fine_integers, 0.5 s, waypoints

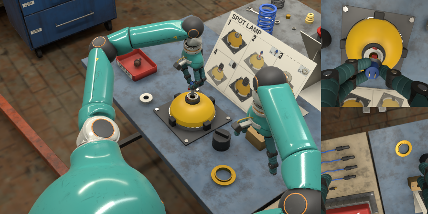R 439 -21 320, 0 0 -100, 0 100 0, 126, tips 0 -75 146, 12 74 147, -12 74 147. L 494 427 173, 1 -1 -100, -24 97 -1, 11, tips 0 14 145, 12 -13 146, -12 -16 147. Base. Camera -66 -562 1193, 28 65 -71, 90 -43 -3
43912,-2094,31964,28,31416,21,12610,0,-7491,14558,1151,7365,14673,-1151,7365,14673,49418,42660,17343,-3727,31106,-137,1112,0,1383,14529,1152,-1300,14627,-1151,-1578,14650,0,0,0

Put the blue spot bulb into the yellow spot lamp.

43916,-2095,31959,28,31416,19,12610,0,-7487,14559,1152,7360,14675,-1152,7360,14675,49334,42677,14656,-3649,31103,-140,0,0,619,14252,1151,-788,14445,-1151,-807,14373,-25,13,2
